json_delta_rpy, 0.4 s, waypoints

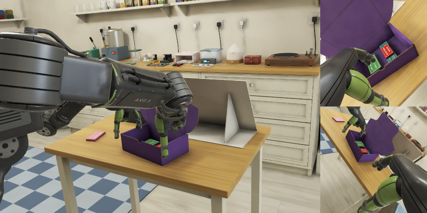R 330 -347 1021, 11 23 -97, 62 75 24, 95, tips 15 -8 124, 24 102 126, 6 102 125, -10 40 66, -21 39 60. L 426 -3 929, 4 0 -100, -100 -5 -4, 86, tips 15 4 125, 23 -97 126, 6 -98 125, -10 -40 66, -21 -39 60. Base. Camera -116 -925 1335, 58 76 -29, 78 -62 -8

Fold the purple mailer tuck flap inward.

{"right": {"position": {"x": 51.9, "y": 30.8, "z": -1.6}, "rotation": {"roll": 5.7, "pitch": 4.9, "yaw": -9.5}, "grip": 0.83, "thumb": {"thumb_x": 0.1, "thumb_y": 4.3, "thumb_z": -0.1}, "index": {"index_x": 0.0, "index_y": -4.6, "index_z": -0.7}, "middle": {"middle_x": 0.0, "middle_y": -5.2, "middle_z": -0.8}, "ring": {"ring_x": 0.0, "ring_y": 0.4, "ring_z": 0.6}, "little": {"little_x": -0.2, "little_y": 0.1, "little_z": 0.6}}, "left": {"position": {"x": 30.8, "y": 2.6, "z": 36.1}, "rotation": {"roll": 0.1, "pitch": -1.0, "yaw": 0.2}, "grip": 0.82, "thumb": {"thumb_x": 0.0, "thumb_y": -2.0, "thumb_z": -1.0}, "index": {"index_x": 0.0, "index_y": 4.2, "index_z": 0.0}, "middle": {"middle_x": 0.0, "middle_y": 5.4, "middle_z": 0.0}, "ring": {"ring_x": 0.0, "ring_y": -1.0, "ring_z": 0.0}, "little": {"little_x": 0.0, "little_y": -1.0, "little_z": 0.0}}, "base": {"forward": -0.2, "left": 0.0, "turn_left": 0.0}}
